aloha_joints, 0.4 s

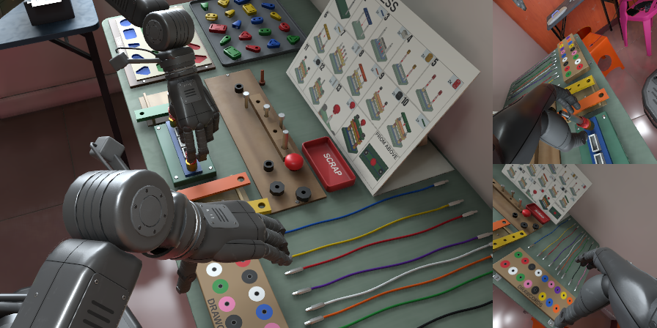R joints 126 73 -94 128 -96 74 -137, 438 -256 246, 0 0 -100, 97 25 0, 96, tips 15 -12 123, 21 106 124, 4 106 125, -13 107 122, -28 104 102. L joints 107 49 -108 110 111 -43 -31, 452 108 84, -3 -1 -100, -18 98 0, 39, tips 15 -19 125, 24 -74 125, 6 -74 125, -10 -40 66, -22 -39 58. Torso joints 175. Camera 377 -574 784, 18 64 -74, 96 -28 -1
[1.874, 0.862, -1.887, 1.911, 1.931, -0.757, -0.533, 0.41, 0.015, -0.019, 0.125, 0.024, -0.074, 0.125, 0.006, -0.074, 0.125, -0.010, -0.040, 0.066, -0.022, -0.039, 0.058, 2.203, 1.280, -1.640, 2.240, -1.673, 1.297, -2.387, 1.00, 0.015, -0.012, 0.123, 0.021, 0.106, 0.124, 0.004, 0.106, 0.125, -0.013, 0.107, 0.122, -0.028, 0.104, 0.102, 0.175]

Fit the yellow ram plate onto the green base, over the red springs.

[2.022, 0.865, -1.822, 1.912, 2.055, -0.895, -0.504, 0.41, 0.015, -0.019, 0.125, 0.024, -0.074, 0.125, 0.006, -0.073, 0.125, -0.010, -0.040, 0.066, -0.021, -0.039, 0.058, 2.204, 1.280, -1.639, 2.240, -1.671, 1.298, -2.387, 1.00, 0.015, -0.012, 0.123, 0.021, 0.106, 0.124, 0.004, 0.106, 0.125, -0.013, 0.107, 0.122, -0.028, 0.104, 0.102, 0.175]
